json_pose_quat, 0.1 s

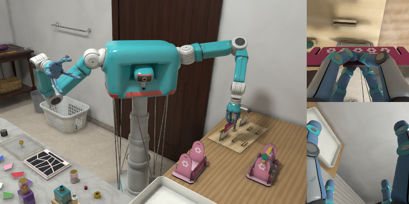R 359 -412 482, 83 56 -7, 55 -76 35, 126, tips 0 -73 123, 72 0 123, 0 72 123, -72 0 123. L 317 485 141, 0 0 -100, 98 -19 0, 2, tips 0 7 121, 8 0 122, 0 -8 123, -8 0 122. Base. Camera 1455 -329 853, -87 25 -42, 26 97 4
{"right": {"position": [0.359, -0.412, 0.482], "rotation": [0.081, -0.651, -0.334, -0.677], "gripper": 0.126, "thumb": [0.000, -0.073, 0.123], "index": [0.072, 0.000, 0.123], "middle": [0.000, 0.072, 0.123], "ring": [-0.072, 0.000, 0.123]}, "left": {"position": [0.317, 0.485, 0.141], "rotation": [0.000, -0.773, -0.635, -0.003], "gripper": 0.002, "thumb": [0.000, 0.007, 0.121], "index": [0.008, 0.000, 0.122], "middle": [0.000, -0.008, 0.123], "ring": [-0.008, 0.000, 0.122]}, "base": [0.000, 0.000, 0.000]}

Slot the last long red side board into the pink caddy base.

{"left": {"position": [0.338, 0.437, 0.155], "rotation": [0.000, -0.768, -0.641, -0.003], "gripper": 0.000, "thumb": [0.000, -0.020, 0.097], "index": [-0.031, 0.000, 0.080], "middle": [0.000, 0.030, 0.081], "ring": [0.031, 0.000, 0.080]}}
